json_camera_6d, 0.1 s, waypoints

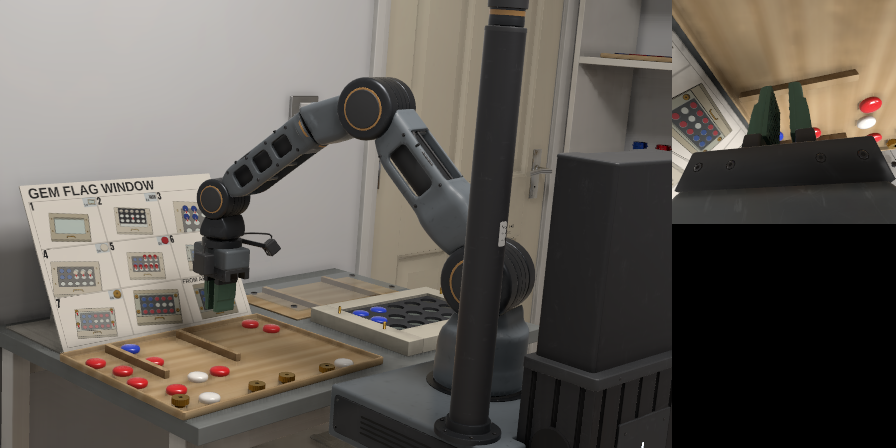R -205 139 1809, -6 98 18, 69 17 -70, 13. Base. Camera 561, 7 -98 -18
{"arm": {"position": [-0.205, 0.139, 1.809], "rotation": [0.723, -0.082, 0.686, 0.688, 0.171, -0.705], "gripper": 0.013}, "base": [0.000, 0.000, 0.000]}

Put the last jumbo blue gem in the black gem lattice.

{"arm": {"position": [-0.302, 0.149, 1.758], "rotation": [0.713, -0.083, 0.696, 0.698, 0.173, -0.695], "gripper": 0.013}, "base": [0.000, 0.000, 0.001]}
